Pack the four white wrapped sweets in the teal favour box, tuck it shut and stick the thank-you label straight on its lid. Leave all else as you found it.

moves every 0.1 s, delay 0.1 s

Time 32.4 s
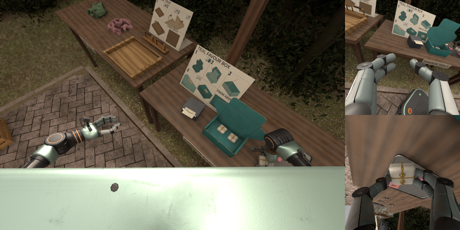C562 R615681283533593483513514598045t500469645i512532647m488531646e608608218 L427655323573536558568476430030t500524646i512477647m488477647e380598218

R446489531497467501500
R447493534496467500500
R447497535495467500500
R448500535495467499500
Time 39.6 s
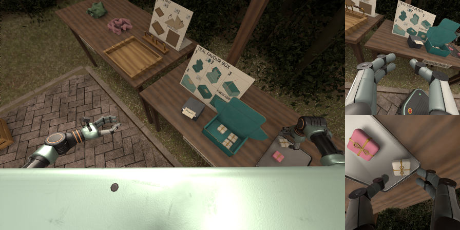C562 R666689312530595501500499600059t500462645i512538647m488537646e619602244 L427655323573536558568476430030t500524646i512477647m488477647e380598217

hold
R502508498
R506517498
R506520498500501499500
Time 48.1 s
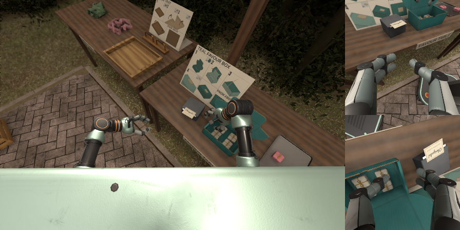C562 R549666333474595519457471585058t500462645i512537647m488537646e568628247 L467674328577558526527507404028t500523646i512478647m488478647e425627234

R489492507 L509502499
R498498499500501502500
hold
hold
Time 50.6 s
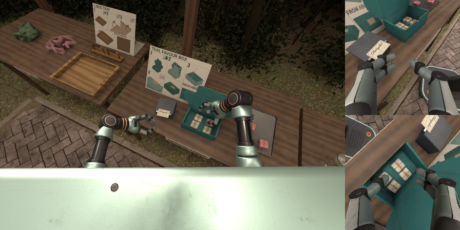C562 R544664337463592517464469588058t500462645i512537647m488537646e568628248 L471675328577560523523509403028t500523646i512478647m488478647e427628238

B505512420
B505511423
B505510429
B504509438
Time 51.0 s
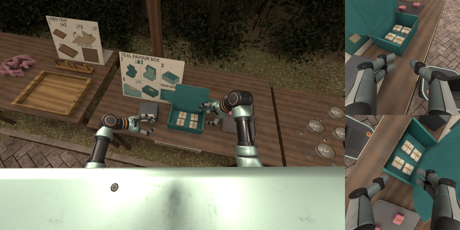C562 R544664337463592517464469588058t500462645i512537647m488537646e568628250 L471675328577560523523509403028t500523646i512478647m488478647e427628236

B503508448
B502507456
B502505467
B501503479
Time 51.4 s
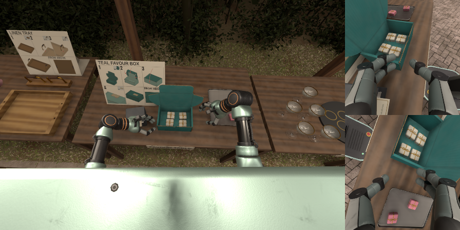C562 R544664337463592517464469588058t500462645i512537647m488537646e568628249 L471675328577560523523509403028t500523646i512478647m488478647e427628236

B501501490
hold
hold
hold
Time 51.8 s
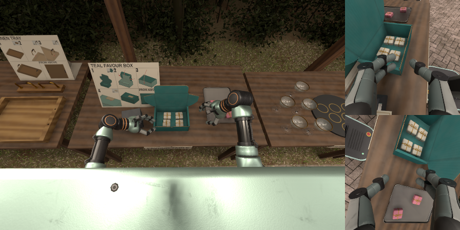C562 R544664337463592517464469588058t500462645i512537647m488537646e568628250 L471675328577560523523509403028t500523646i512478647m488478647e427628235

hold
R492487518493503512500t500508500i500492500m500493500 L507504500500502501500
R485474536486507523500t500512500i500488500m500488500 L514510501500503502500
R484465548483509529500t500512500i500488500m500488500 L518511503499504503500
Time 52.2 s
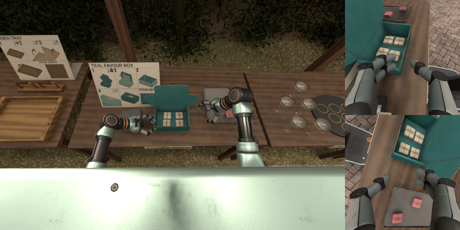C562 R541659345451586510472473592047t500468645i512531647m488531647e571625261 L474677329576561522520510403028t500523646i512478647m488478647e431628238

R484466546483509530500t500501500i500499500m500499500 L517509503499504503500
R483464543483509530500t500505499i500496499m500497499 L514507502500504503500
R482464537484508529500t500501500i500499500m500499500 L510508499500504503500
R480467529486507526500t500505499i500496499m500496499 L507509499500503503500
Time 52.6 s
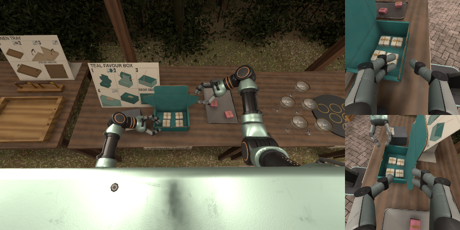C562 R533646360423564500490488599036t500473645i512526646m488527646e574618277 L479680329575564518515509402028t500523646i512478647m488478647e435629239

R480474520488506521500t500507498i500494499m500494499 L505509500500503502500
R487485510493504512500t500500501i500500501m500501500
R495494503498502505500t500502500i500498500m500499500
Rt500499501i500500501m500499501
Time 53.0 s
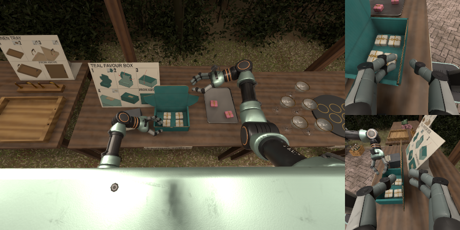C562 R527637368409542499499501600030t500477645i512523646m488524646e573610289 L481684329574566515512509401028t500523646i512478647m488478647e438629242

Rt500502500i500498500
Rt500499501i500499501
Ri500499500
Rt500499500
R499499498
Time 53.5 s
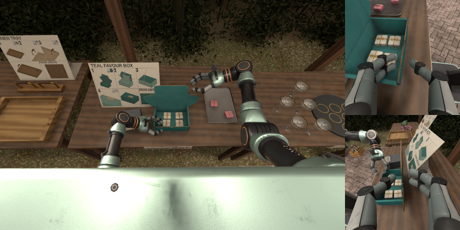C562 R527637368409542499499500600028t500477646i512522647m488522646e573611289 L481683329574566515512509401028t500523646i512478647m488478647e438629242

Ri500501500
hold
hold
R492502499t500504500i500495500m500496500 L506505500500500501500t500495500i500504500m500504500
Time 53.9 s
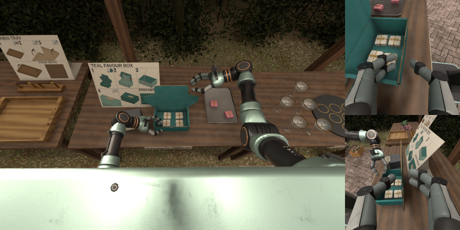C562 R527637367409542499499500600028t500477645i512522647m488522646e573611288 L481683329574566515512509401028t500523646i512478647m488478647e438629242

R485505500m500495500 L513510501t500494500i500505500m500505500
R483507500t500504500i500495500 L515512501t500494500i500505500m500505500
R484506500t500504500i500494500m500495500 L514511501t500494500i500505500m500505500
R485506499t500504500i500495500m500495500 L513511501t500494500i500505500m500505500
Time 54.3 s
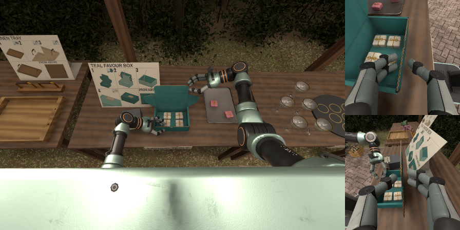C562 R522640368409542499499500600019t500481645i512517647m488517646e569611289 L485688330573566515511509401017t500517646i512483647m488483647e443629244

R486505498t500504500i500494500m500495500 L512509501t500494500i500505500m500505500
R492503498t500504500i500494500m500495500 L507505500t500494500i500505500m500505500
Rt500504500i500494500m500495500 L502501500t500494500i500505500m500505500
Rt500504500i500494500m500495500 Lt500494500i500505500m500505500
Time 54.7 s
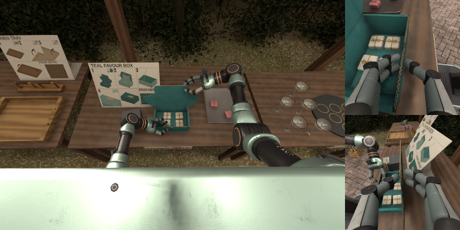C562 R517642368409542499499500600008t500486645i512510647m488512647e566612288 L489691330574566515512509401005t500510646i512488647m488488647e445628246

R500499498503500500500t500504500i500495500m500495500 Lt500500499i500505500m500505500
R500500494516500500500t500504500m500495500 Lt500498499i500501500m500501500
R500501488529500500500t500501500i500497499m500499500 Lt500494497i500503498m500503498
R500503485537500500500t500504498i500494497m500498498 Lt500489496i500505497m500505497
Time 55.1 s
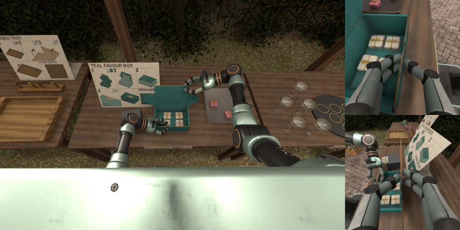C562 R517642366409542505499486599001t500489646i512507648m488506647e567617281 L489691330573566515512509401001t500509646i512491647m488491647e445628245

R500506485539500500500t500508496i500491495m500496497 Lt500488495i500507497m500507497
R499509487539500501500t500509495i500489495m500495497
R500512489540500501500t500509496 Li500508497m500508497
R500516490540500500500t500507497
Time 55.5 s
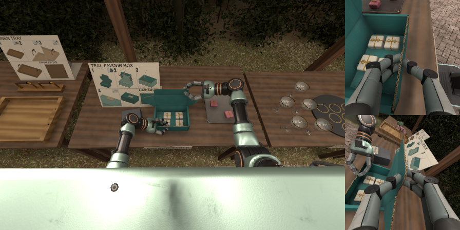C562 R517643362409532526500437578000t500491644i512511648m488504644e569624266 L489691331573566515512509401000t500507645i512491647m488491647e445628247

R500519491540500499500m500497499 Lt500491496
R500520492539500499500t500505498
R500520494538500500500
R500521496537501500500
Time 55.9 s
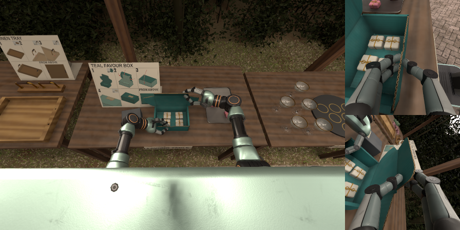C562 R517648360409513538500405532000t500493643i512516650m488504645e568626259 L489691331573566515512509401000t500507645i512491647m488491647e445628247

R500520498537501500500t500503499i500480492m500497499
R500519500535500499500
R500518502532500499500t500502500m500495498
R500517503527501499500
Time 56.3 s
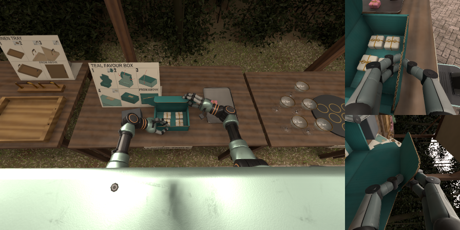C562 R517654359409491540502402482000t500494643i512516650m488507646e566624266 L489691331573566515512509401000t500507645i512491647m488491647e445628247

R500513501516501499500m500492496
Rt500503498i500482493m500490496
hold
hold
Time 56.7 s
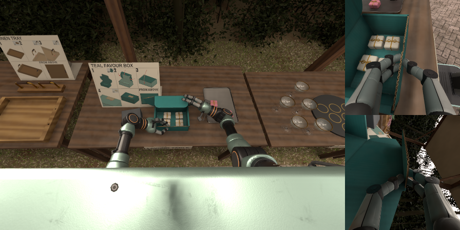C562 R517656360409483538502407463000t500496643i512513649m488512648e566622272 L489691331573566515512509401000t500507646i512491647m488491647e445628247

R500502498490500498500t500501499i500489496m500492497 Lt500494497i500505498m500505498
R501498496481500498500t500500501i500497499m500498499 Lt500499499i500501499m500501499
R501493494473500499500t500499500i500501500m500501500 Lt500501500i500499500m500499500
R503489493468500499500t500497500i500502500m500503500 L499498499t500502500i500497500m500497500
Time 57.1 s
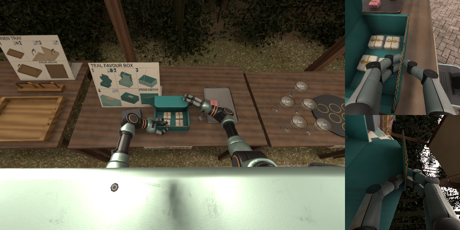C562 R517655359409491540501402479001t500496643i512514650m488512648e567625263 L489691331573566515512509401000t500508646i512491647m488491647e445628246

R508485493467500500500t500496500i500502499m500504500 L495495499t500503500i500496500m500496500
R514483491468500500500t500494501i500505499m500505500 L491491498t500506500i500495500m500495500
R520483488471500500500t500486502i500510497m500509499 L486486496t500513500i500488500m500488500
R524483489474500499500t500487502i500508497m500507499 L482481497i500491500m500491500
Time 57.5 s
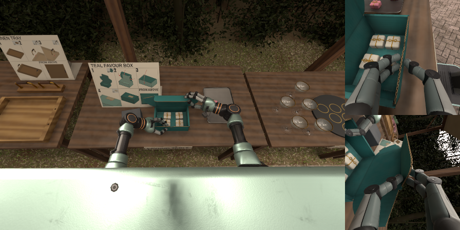C562 R521650356409510540500403524011t500490643i512519649m488516648e573626254 L487689330573566515512509401010t500513646i512486647m488486647e443629244

R521490497475503497500t500490501i500503498 L478472509499501502500
R515498508475505494500t500495501i500499500 L476464523498501504500
R510503515475506492500i500498500 L473461530498501505500
R509503517475507491500i500498500 L469462529497502505500
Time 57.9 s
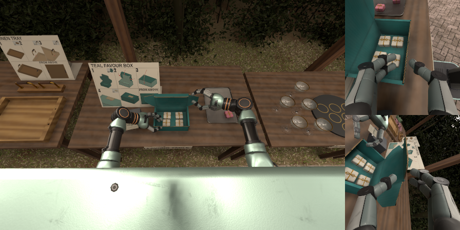C562 R529648357412530537496418557028t500478645i512524647m488522647e578625257 L477676336571569513510508401027t500523646i512478647m488478647e436628251

R508503515475507490500 L466463525497502504500
R508502513475507490500 L465462522498501504500
R508501511475507490500 L465463521499500504500
R509501511475507491500 L467464525499500504500
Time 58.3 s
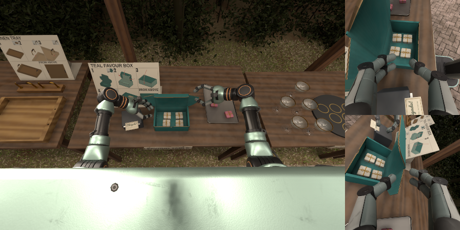C562 R533650362421554530493444583028t500477645i512522647m488523647e577622266 L463661346566574509508505400027t500523646i512478647m488478647e426624262

R508501511474508490500m500499500 L474470533499500504500
R507502509475508490500 L485480539499500504500
R507503507476507490500 L501494534499500504500
R507503504477507491500 L512503525499500503500
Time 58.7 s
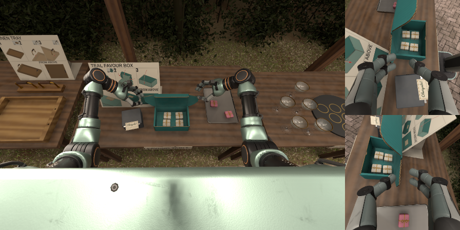C562 R537651366431571517497474596028t500477645i512522647m488522647e574618277 L454652358563577508508504400027t500523646i512478647m488478647e423618275

R504501501485504494500 L513505512
hold
hold
R500499498500500500500
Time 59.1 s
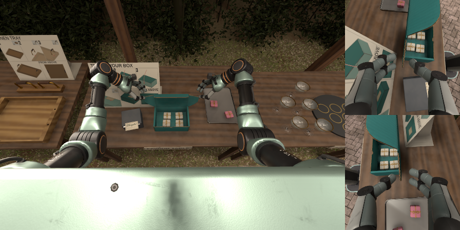C562 R538652367438579504501496600027t500477645i512522647m488522647e570614284 L458653365561579507508503400027t500523646i512478647m488478647e427615281

R500499499
hold
hold
hold
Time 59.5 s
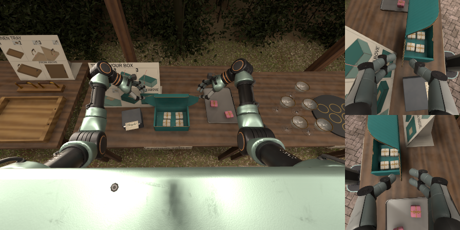C562 R538652367438579504502496600027t500477645i512522647m488522647e570614285 L458653365561579507508503400027t500523646i512478647m488478647e427615281

hold
hold
R500499499 L500499498
hold
hold
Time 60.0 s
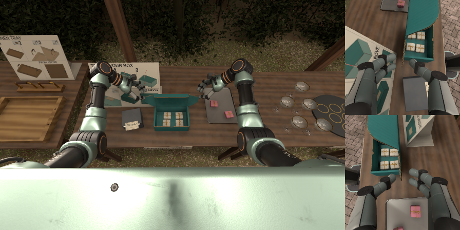C562 R538652367438579504502496600027t500477645i512522647m488522647e570614285 L458653365561579508508503400027t500523646i512478647m488478647e427615281

hold
R495505497501502500500t500505500i500495500m500495500 L505505498501501500500t500494500i500505500m500505500
R490510495502503500500 L509511498503501500500
R487514495502503500500t500505500i500495500m500495500 L511513498t500494500i500505500m500505500
R489512498t500505500i500495500m500495500 L510512499t500494500i500505500m500505500
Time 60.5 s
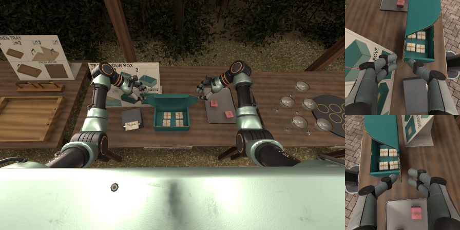C562 R537655366439579506504495600021t500481645i512519647m488518647e569615283 L459655365561579508507505400020t500519646i512481647m488481647e429616280

R489512499t500505500i500495500m500495500 L510511500t500494500i500505500m500505500
R491510501t500505500i500495500m500495500 L508510501t500494500i500505500m500505500
R495506500t500505500i500494500m500495500 L505505501t500494500i500505500m500505500
Rt500505500i500494500m500495500 Lt500494500i500505500m500505500
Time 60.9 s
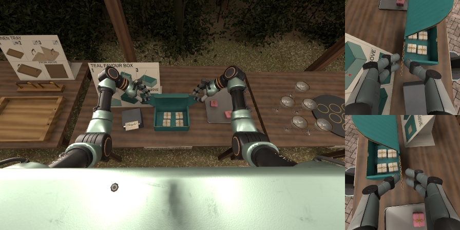C562 R532660366439579508505494600010t500487645i512514647m488513647e566616282 L463660365561579509507506400008t500512646i512487647m488487647e432616280

R500499498t500505500i500494500m500495500 Li500506500m500506500
R500498498500502499500t500505500i500494500m500494500 L500499497500498500500t500499500i500506500m500506500
R499499495496509499500t500502499i500498499m500498499 L501499494496491501500t500496498i500502499m500503499
R498499491491517499500t500505497i500496498m500496498 L502499491491483502500t500492496i500504497m500504497
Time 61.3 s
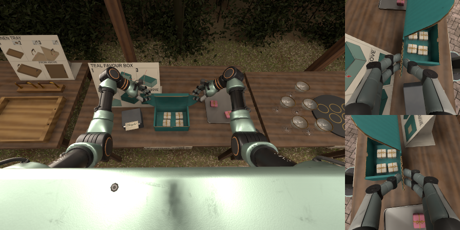C562 R532660366439579509507494600000t500491646i512508648m488508648e565617280 L464661365561579510509505401000t500509647i512492648m488491648e432617279

R497499489489522499500t500509495i500494496m500493496 L503499489489478501500t500488494i500506496m500507496
R496499489489523500500m500491496 L504499489489477500500m500509496
R495499490489523501500t500509496i500495498m500490496 L505499490489477498500i500505498
R494499491488522503500 L506499491489478497500m500511495
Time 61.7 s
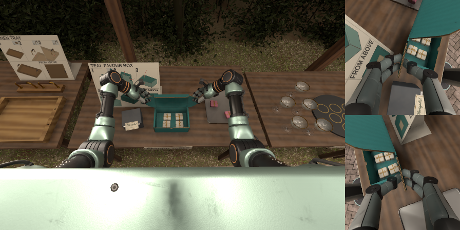C562 R531661363444581515537509593000t500492645i512506646m488510647e563621274 L464661362555582515539491408000t500506645i512493646m488489647e434621272

R492499492489522504500m500489495 L508499492489478495500m500512495
R491499492489523505500 L509499492489478494500
R490500492490523507500 L510500492490477493500
R490500493491523508500 L510500493490477492500
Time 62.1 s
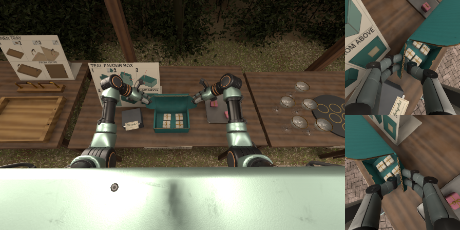C562 R529660360446581520564525573000t500492645i512506646m488509646e561624268 L467661359555581521564475428000t500506645i512492646m488489647e436624267

R490500494491522509500 L510500493491477491500
R489501495492522510500 L511501494493478490500
R489502494495523511500 L511502493495478489500
R489503492499523511500m500491497 L511503492498478488500m500509497
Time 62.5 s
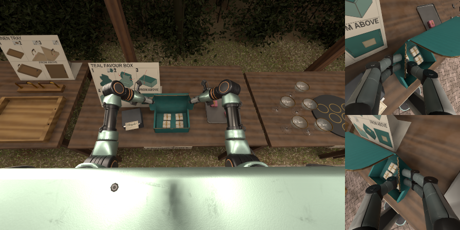C562 R526660358443577529579540546000t500491646i512507646m488508646e559626261 L470661357556577530580460455000t500507646i512491646m488490646e438626259

R490505489503522510500 L511505489503479489500
R490507487508519509500 L511508486508481491500
R492511483515512507500 L509512482515487494500
R495514480522505504500 L507515479521495496500
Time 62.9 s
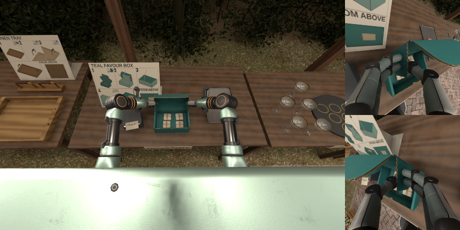C562 R523662355446567550584548526003t500489646i512508646m488509646e555629243 L473662354553567552584452476003t500509647i512490646m488488647e444629242

R497518478525501502500 L505519478525500498500
R498520480525499501500t500513494i500494498m500492497 L504521479525502499500
R499521484523497501500 L503522483523503499500
R499520488520496500500 L502521487520504500500
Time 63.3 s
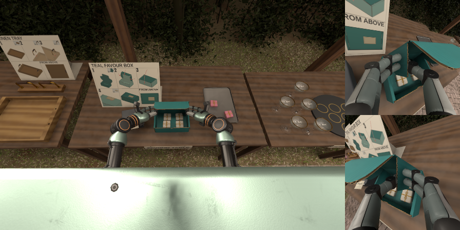C562 R523667347446546571584538539003t500489646i512508646m488509646e555628227 L474667347552545572585463462003t500509647i512489646m488488647e444628226

R499520490519496500500 L502522490518504501500
R499519491518496499500 L501521491517504501500
R499519492517497499500 L501520492517504501500
R500515494514497499500 L501517493514502501500
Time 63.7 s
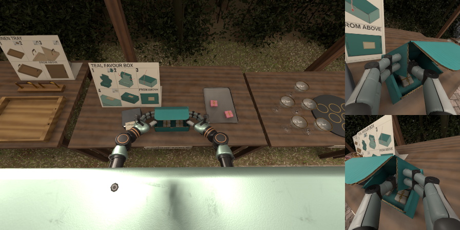C562 R523674342444526579583524551003t500489646i512509646m488510647e556627224 L473674342554526580584476451003t500509646i512489647m488488647e442627223

R499508498508498499500 L501510496507496501500
R499503501 L502505499502492500500
L503502499500491500500
L503502499500493500500m500512495
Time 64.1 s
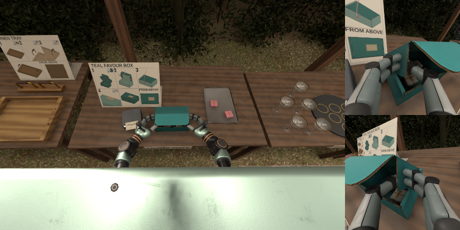C562 R523677341444519581583518553003t500490646i512509646m488510647e557627225 L473677340547519586588482456001t500507646i512490647m488488647e446627220

hold
hold
L500502500499500500500
hold
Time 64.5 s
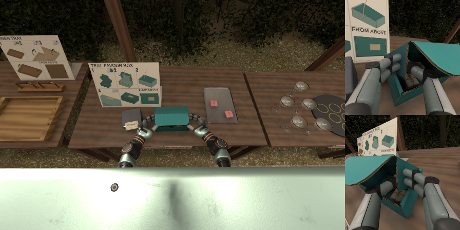C562 R523677341444519581583518553003t500490646i512509646m488510647e557627225 L473677340542519589590482461001t500507646i512490647m488489647e448626220

hold
R500499500500500500500 L501502500500501500500
Rt500513494
hold
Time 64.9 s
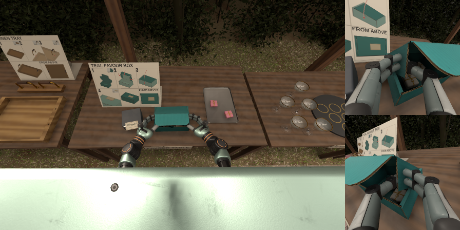C562 R523677341445519581583518553002t500490646i512508646m488510647e557627224 L473677340542519589590482461001t500507646i512491646m488489647e448626220

hold
R499500500t500508496i500496499m500494498
R498500500500498501500t500502500i500499500m500498500
R498500499500497501500t500499500i500501500m500501500
Rt500498500i500502500m500502500
